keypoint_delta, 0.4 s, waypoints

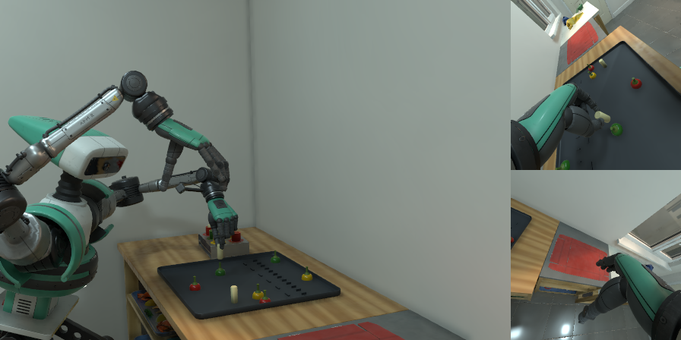R -128 187 1193, 0 100 0, 100 0 3, 96, tips 15 -12 123, 21 106 124, 4 106 125, -13 107 122, -28 104 102. L -123 472 1826, 0 100 -1, -47 1 88, 5, tips 15 -33 124, 16 -62 126, 6 -44 69, -9 -41 61, -21 -40 55. Base. Camera 579, 0 13 99, 100 3 0

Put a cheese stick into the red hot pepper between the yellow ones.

R500500500 L524476651500499497498500508t501495499i501505499m500500500r500500500l500500500 B500500500
